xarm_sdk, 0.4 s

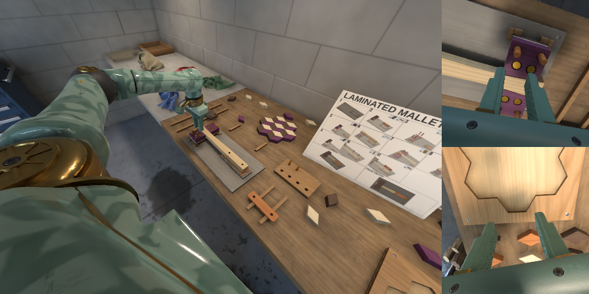R 372 -416 147, 0 0 -100, 100 0 0, 48. L 471 504 104, 2 -1 -100, 11 99 -1, 26. Base. Camera 119 53 554, 52 46 -72, 67 -75 0
right.set_servo_cartesian([371.6, -415.9, 147.3, -180.0, 0.2, 90.0])
right.set_gripper_position(370)
left.set_servo_cartesian([471.4, 503.7, 103.6, -179.5, 1.1, 173.6])
left.set_gripper_position(198)
base.move(0.0, 0.0, 0.0)

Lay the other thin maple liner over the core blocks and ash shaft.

right.set_servo_cartesian([371.7, -415.9, 146.9, -179.9, 0.2, 90.0])
left.set_servo_cartesian([458.2, 486.1, 113.1, -180.3, 0.6, 202.3])
base.move(-0.1, 0.1, 0.0)
